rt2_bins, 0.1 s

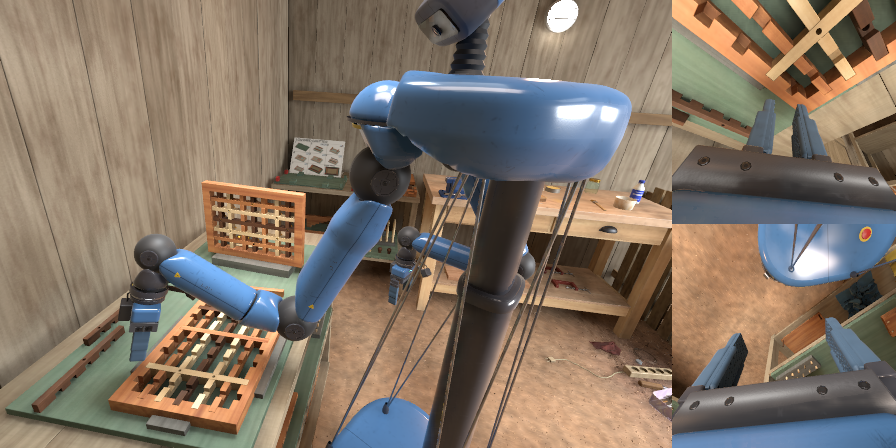R 185 -200 800, 0 0 -100, 0 100 0, 94. L 417 562 931, 5 28 -96, -91 42 7, 24. Base. Camera -227 745 1472, 56 -73 -38, -78 -62 6

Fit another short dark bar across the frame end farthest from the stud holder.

0 128 128 128 128 128 128 0 136 133 128 131 128 142 190 128 128 128
